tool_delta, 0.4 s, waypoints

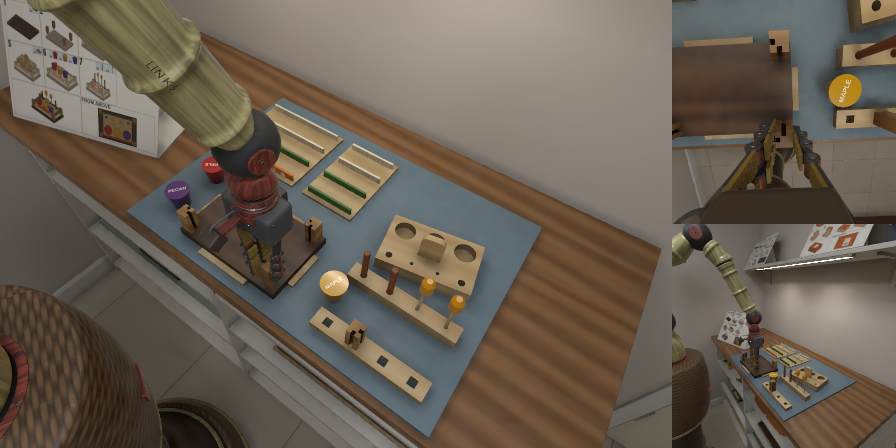R -97 611 374, 0 100 0, 80 0 -60, 23. Base. Camera 695, 2 79 61, 100 -3 0

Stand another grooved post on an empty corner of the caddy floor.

R500499515500500500489 B500500500
